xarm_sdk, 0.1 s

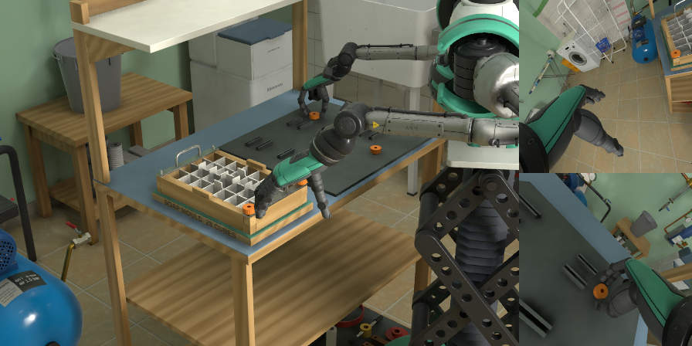R 463 -535 832, -1 0 -100, 95 -30 -1, 35, tips 15 22 124, 24 72 125, 6 72 125, -10 40 66, -21 39 59. L 336 449 1069, 0 0 -100, -100 0 0, 96, tips 15 12 123, 21 -106 124, 4 -106 125, -13 -107 122, -28 -104 102. Base. Camera 88 1728 1833, 21 -86 -47, -97 -22 -3
right.set_servo_cartesian([462.7, -534.6, 831.6, -179.6, -0.1, 72.6])
right.set_gripper_position(314)
right.move_thumb(14.9, 21.5, 124.2)
right.move_index(24.2, 71.8, 125.3)
right.move_middle(6.2, 72.1, 125.3)
right.move_ring(-9.8, 39.9, 66.4)
right.move_little(-21.5, 39.1, 59.1)
left.set_servo_cartesian([336.2, 449.0, 1069.0, -179.8, -0.1, -90.0])
left.set_gripper_position(850)
left.move_thumb(15.1, 12.0, 123.1)
left.move_index(21.1, -105.7, 124.2)
left.move_middle(4.0, -106.2, 125.3)
left.move_ring(-12.5, -106.9, 121.5)
left.move_little(-28.1, -104.4, 102.2)
base.move(0.0, 0.0, 0.0)

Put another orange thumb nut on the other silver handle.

right.set_servo_cartesian([462.3, -534.2, 827.4, -179.7, -0.1, 72.6])
right.set_gripper_position(315)
right.move_thumb(15.1, 21.7, 124.2)
right.move_index(24.2, 71.9, 125.2)
right.move_ring(-9.9, 39.9, 66.1)
right.move_little(-21.3, 39.2, 59.1)
left.set_servo_cartesian([336.1, 449.2, 1069.0, -179.8, -0.1, -90.0])
base.move(0.0, -0.1, 0.0)
